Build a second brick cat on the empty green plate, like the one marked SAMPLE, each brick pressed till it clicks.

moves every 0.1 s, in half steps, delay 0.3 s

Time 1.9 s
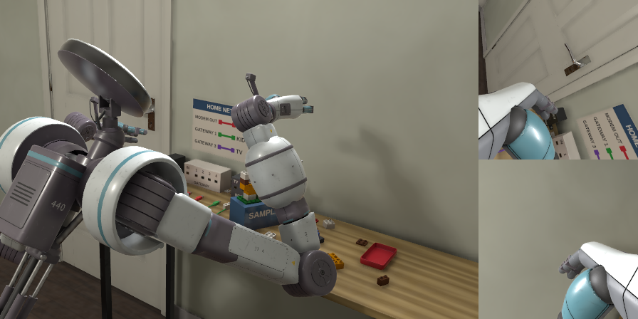C518 R536580645493518598600497508119t521486652i530630654m506630655e553672549 L412630716591520535540463416119t521513652i530370654m506370654e325708639

hold
Re513488485
Re530468459
Re541452442
Re543444436
Re541442437
Re536440438
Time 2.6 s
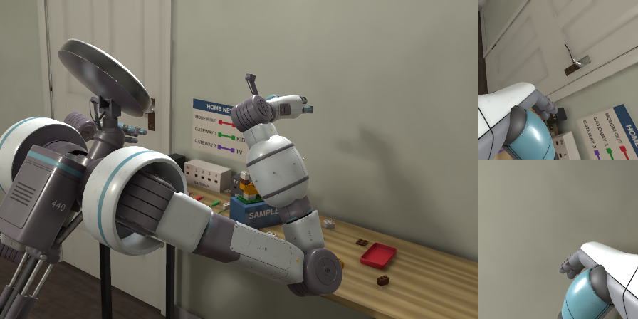C518 R536580645493518598600496508119t521486652i530630654m506630655e556669546 L412630716592520535540463416119t521513652i530370654m506370654e325708639

R500498500e534438439
Re529438442
Re525438445
R501500498e522438448
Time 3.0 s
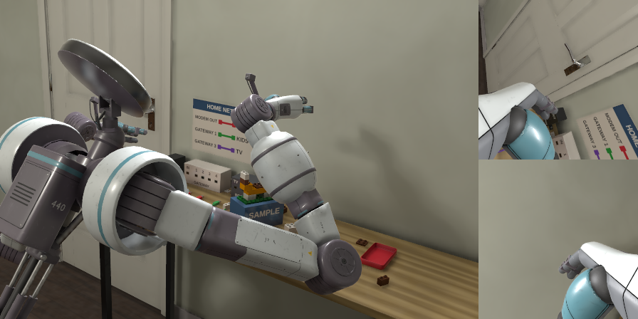C518 R536580645493518598600496508119t521486652i530630654m506630655e564657533 L412630716592520535540463416119t521513652i530370654m506370654e325708639

Re519438452
Re512444460
hold
hold
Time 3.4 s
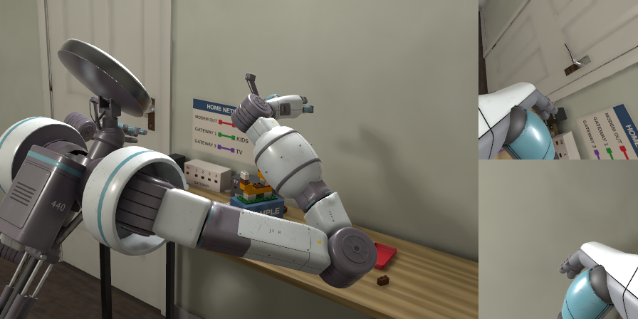C518 R536580645493518598600496508119t521486652i530630654m506630655e570644522 L412630716592520535540463416119t521513652i530370654m506370654e325708639

hold
hold
hold
hold
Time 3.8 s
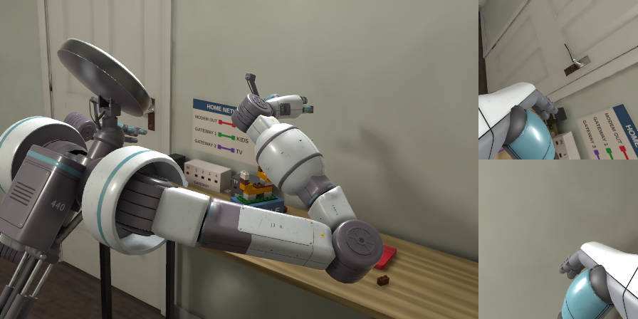C518 R536580645493518598600497508119t521486652i530630654m506630655e571638517 L412630716592520535540463416119t521513652i530370654m506370654e325708638

R500494500e498506508 L500494500
R500486500e491520522 L500486500e516494501
R498476499e485524533 L500476500e523488499
R498468499e482518536 L500466500e523480499
R501456498e480508536 L498456499e520468502
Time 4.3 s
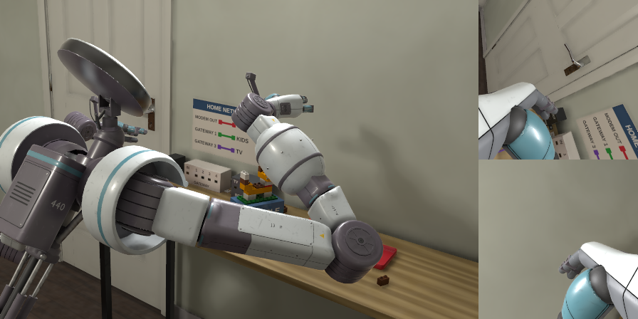C518 R536579645493518598600496508119t521486652i530630654m506630655e571638517 L412629716591520535540463416119t521513652i530370654m506370654e325708639

R500448500e479500540 L498448499e522462505
R500442500e478494543 L500442500e524456510
R497446501503500499500e480488536 L500444500e520458508
R500450500e482484530 L500448500e517460505
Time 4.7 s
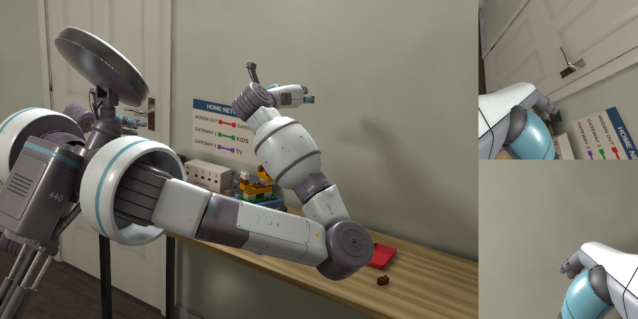C518 R536571644493518598600496508119t521486652i530630654m506630655e568641524 L411621716592520535540463416119t521513652i530370654m506370654e330704639

R500454500e484480524 L500452500503500499500e515462500
R500456500e485478521 L500456500e513464498
R498460499e486478519 L500462500500500500500e511466497
R500462500e485478516 L500462500e513464498
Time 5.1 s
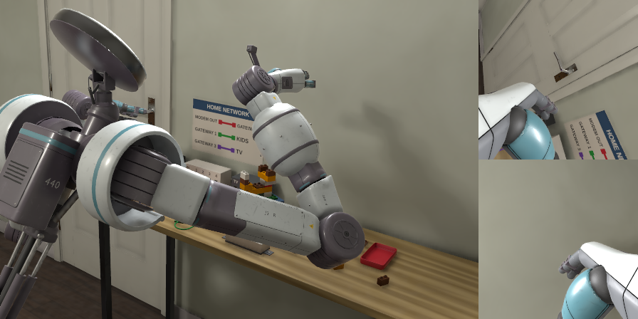C518 R536560644493517598600496508119t521486652i530630654m506630655e564639532 L412610716592519535540463416119t521513652i530370654m506370654e334694641

R500458500e484476518 L500456500e515462500
R500456500e484474518 L500454500e513460498
R498454499e482472517 L500454500e513458498
R498452499e482470517 L500454500e514458496
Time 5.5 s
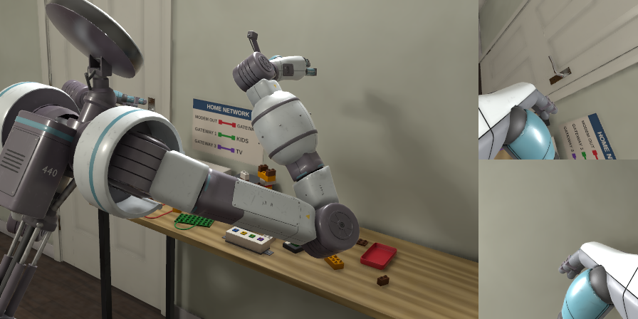C518 R535551644493517598600496508119t521486652i530630654m506630655e561634535 L412601716592519535540463416119t521513652i530370654m506370654e337687641

R498452499e483470516 L500452500e516458497
R500452500e481470515 L500452500e514458494
R501454498e479470512 L500454500e516458490
R501452498e477470512 L498452499e516456490
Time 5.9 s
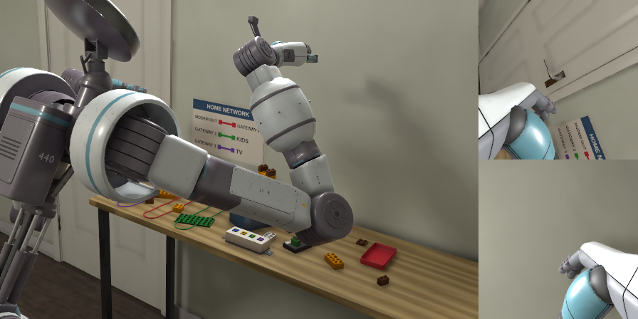C518 R535541644493517598600496508119t521486652i530630654m506630655e557628539 L412591716592519535540463416119t521513652i530370654m506370654e340678641

R498452499e476470511 L499452497501500498500e518456489
R498454499e474470511 L500454500e519458487
R500456500e471474512 L500456500e519458485
R502460501e468476509 L500458500e520458483
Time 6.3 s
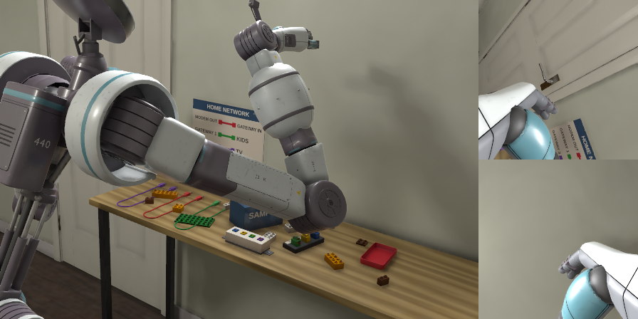C518 R535531644493517598600496508119t521486652i530630654m506630655e553622542 L411581716592519535540463416119t521513652i530370654m506370654e344669640

R501464503e463480510 L500462500e521458479
R501470503e458484506 L500468500499498502500e523462474
R501478503e454490500 L500478500e521466465
R503492503e455504509 L501492503499500502500e522480471
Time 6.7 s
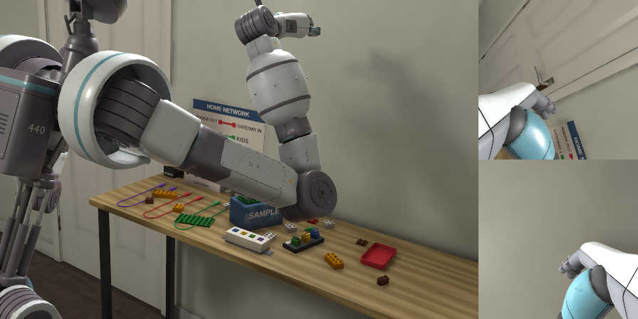C518 R535522644492517598600496508119t521486652i530630654m506630655e547616544 L411572716592518535539463416119t521513652i530370654m506370654e347660637

R503506505497502501500e465516518 L501504503497500501500e519494485
R503512505e481514519 L501508503497500501500e511502497
hold
hold
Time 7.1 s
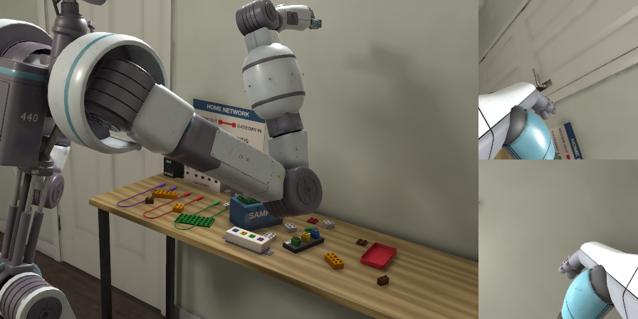C518 R536518644493517598600496508119t521486652i530630654m506630655e538614545 L412569716592519535540463416119t521514652i530370654m506370654e352653630

L499496497
hold
B503496501
B510489504
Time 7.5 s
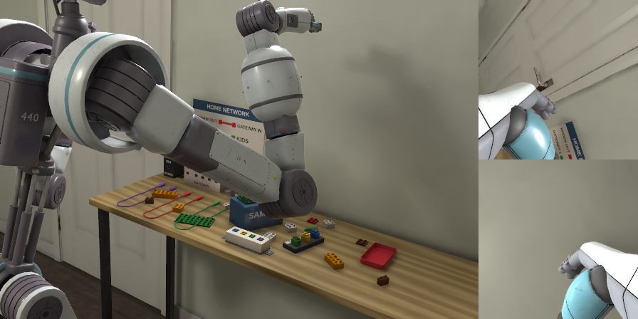C518 R536520645493518598600497508119t521486652i530630654m506630655e535616547 L412570716592520535540463416119t521514652i530370654m506370654e353654630

B518480507
B524473510
B527469511
B527469511
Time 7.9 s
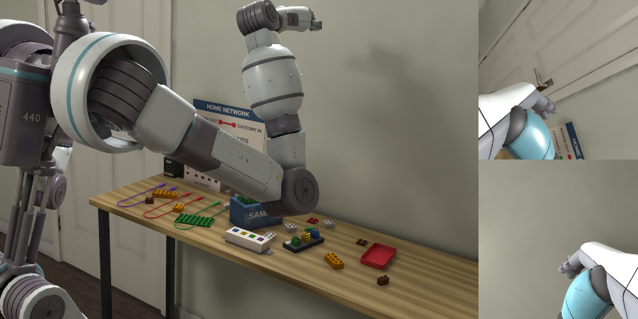C518 R537519646493518598600496508119t521486652i530630654m506630655e538616548 L412569716591519536541462417119t521514652i530370654m506370654e355654630

B525472509
B520477508
B513485506
B506494503
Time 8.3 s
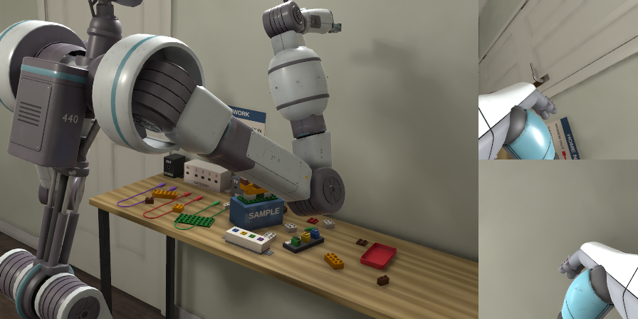C518 R553520651490518598599497511119t521486652i530630654m506630655e553616553 L426569718590520538543463418119t521514652i530370654m506370654e368654630

hold
hold
R494496500
hold
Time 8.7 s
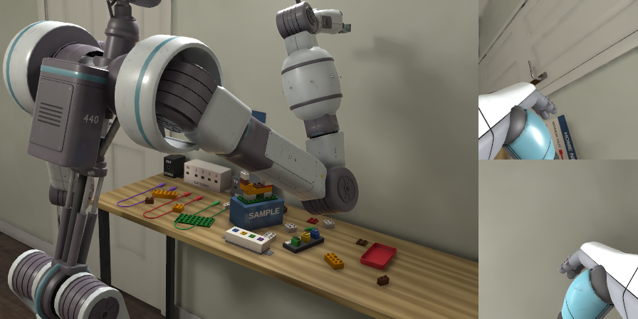C518 R559520654488518598599497513119t521486652i530630654m506630655e562616556 L431569719590520540544463419119t521514652i530370654m506370654e376654630

hold
hold
hold
hold
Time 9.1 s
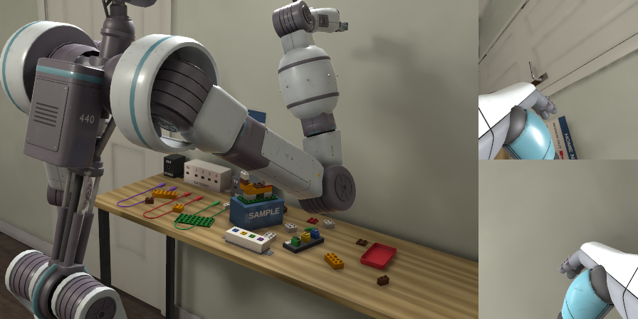C518 R557519654488518598599496513119t521486652i530630654m506630655e561616556 L429569719590520540544463419119t521514652i530370654m506370654e375654630

hold
hold
R504514501497498495500t500503501i500497501m500497500 L504510499503502505500t500497501i500503501m500503500
R508528500495498488500t500506501i500493501m500493500 L509520499507504511500t500494501i500507501m500507500
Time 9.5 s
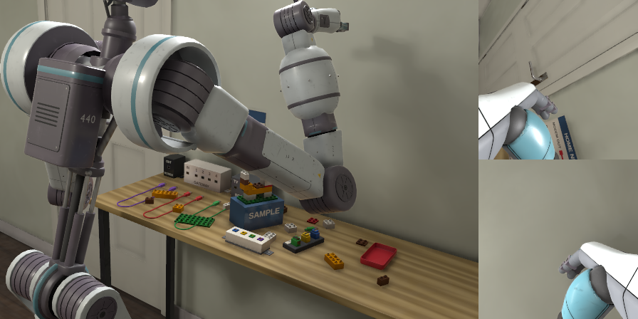C518 R557519654488518598599496513119t521486652i530630654m506630655e561616556 L429569719590520540544463419119t521514652i530370654m506370654e376654630

R510548501491496481500t500510501i500490501m500490500 L514534496513506519500t500491501i500510501m500510500
R513558500489494476500t500510500i500490500m500489500 L519540493518508522500t500490500i500510500m500511500
R516572501486494472500t500510500i500491500m500489500e518522416 L521552492519510527500t500489500i500509500m500511500
R519576500484494470500t500510500i500491500m500490500 L521554492520512529500t500489500i500509500m500511500
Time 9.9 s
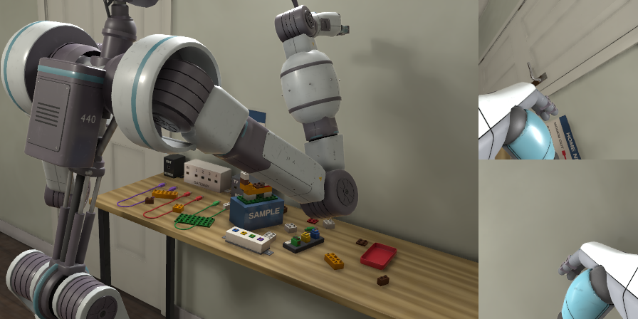C518 R558523654488521597599491514113t522491653i530623655m506625654e562618553 L430572719589523539545468417112t522509653i530377655m506375654e374654628

R519578500483492467500t500511500i500490500m500490500 L523556493520512529500t500489500i500510500m500510500
R516580503483492467500t500511500i500490500m500489500 L523558493521512527500t500489500i500510500m500510500
R518580503485492468500t500511500i500490500m500489500 L523558493521512527500t500489500i500510500m500511500
R518580503485490468500t500511500i500490500m500489500e513502412 L523558493520514529500t500489500i500510500m500511500
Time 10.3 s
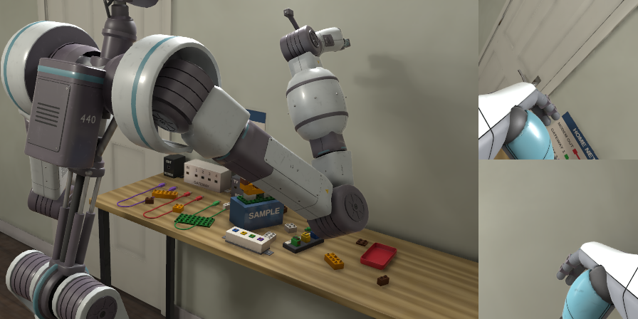C518 R561539654490534594594473520086t522504653i530611655m506611654e565622537 L435583717586536536542489410085t522495653i530389655m506389654e364657620

R518580502485488468500t500510500i500489500m500489500e517492413 L523556494520516529500t500490500i500511500m500511500
R518582502484488470500t500508500i500495500m500495500e515486419 L523558493518518529500t500492500i500505500m500505500
R518584502482486471500t500502500i500495500m500496500 L523558494517520526500t500498500i500505500m500504500
R518578503482486471500t500502500 L523556494517522526500t500498500e437476493
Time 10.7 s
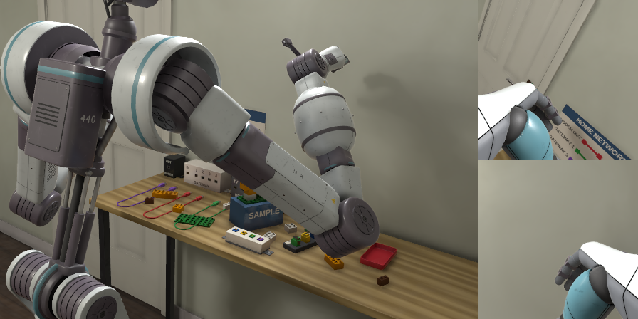C518 R565556655494546588584454530059t522518653i530598655m506597655e567624520 L439596716580548534534511406058t522481653i530402655m506403655e354658613

R518580503481484473500i500496500 L523560494516522528500i500504500e437474499
R518580503481484473500t500510498i500492498m500496499 L523558494516522528500t500489498i500508498m500504499e444472506
R518580502481484473500t500501500i500500499m500499500 L523558493515522526500t500499500i500500499m500501500e450472507
R520580502481482473500i500503500 L525556493515522526500i500498500e454470513
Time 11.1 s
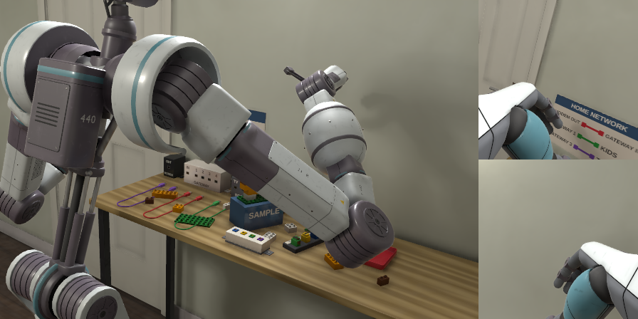C518 R569574655497558581569442544048t522523653i530591655m506592654e570620504 L444609714574560530516528405048t522477653i530409655m506408654e342655610

R520580504481482473500 L523560493514522528500i500496501e457468518
R518578503481484473500m500501500 L523558494514522528500e459464523
R516580503481484475500 L523560494513524527500e459462529
R518580503481482475500 L525556495513524525500e463458537
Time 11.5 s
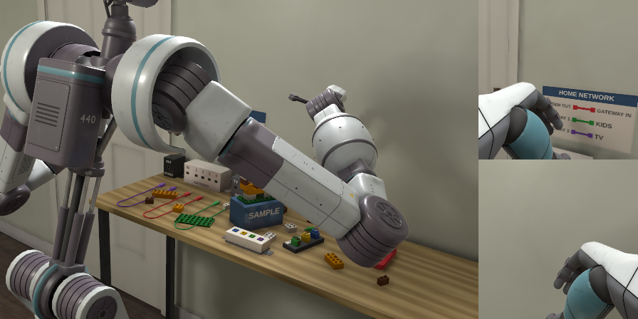C518 R573591656501569572551437559045t522525653i530590654m506590654e574614494 L448621713565571527495540408044t522474653i530410654m506410654e332649611

R518582503481482475500 L525558495511526524500e466454542
R518580503481480475500 L525556495509528524500
R518580503480480477500 L523558494507528525500
R518582503477480478500 L523558494507528525500
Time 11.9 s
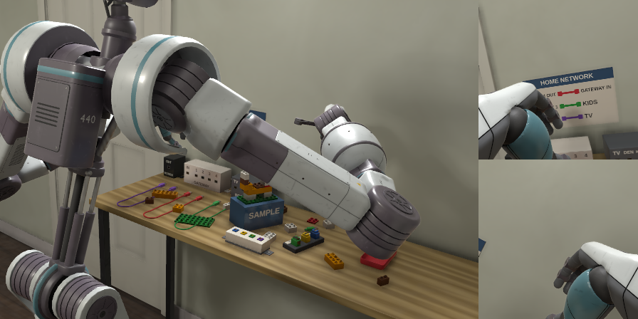C518 R576608656507578563531439573046t521525653i530591654m506591654e578606490 L453634711555580524471545416045t522475653i530409655m506410654e324642617

R517582505477478480500 L523554494506528523500
R520580504476478482500 L523550494506526521500
R518580503476478482500 L518546495505522518500
R516578503478478483500 L516536497503518516500
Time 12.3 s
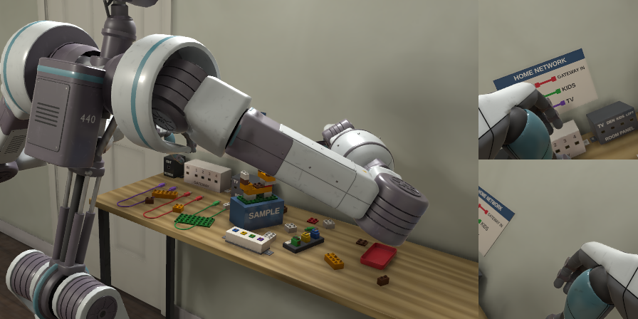C518 R580626656512584552509447584046t522525653i530591654m506591654e581599491 L458647710544588519447542426045t522475653i530409655m506410654e319632627

R515574505478478483500 L509524497503514511500
R515570505480480483500e513474538 L507516498502510507500
R511560504481484486500
R510548501485488489500 L502502501
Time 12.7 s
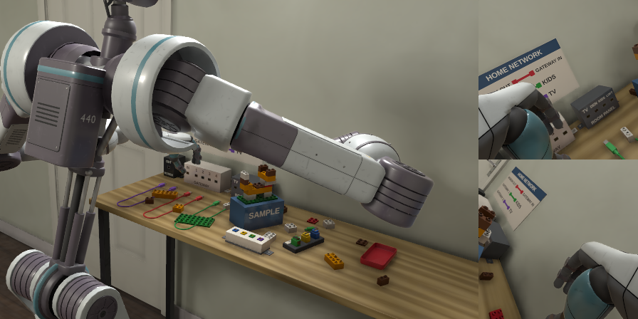C518 R584643657517590541489461591046t522525653i530591654m506591654e585592497 L461655709535592517432537437045t522475653i530409655m506410654e319625635

R506532502490490493500
R504524499493492496500
R502512501
R502504501
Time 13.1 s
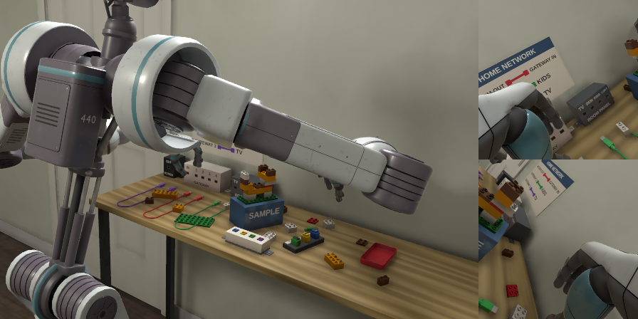C518 R587655657522592532475474593046t522525653i530591654m506591654e587589504 L462657709533593517429536439045t522475653i530409655m506410654e320624638

hold
hold
R496514501
R493532502
R489552503499498497500
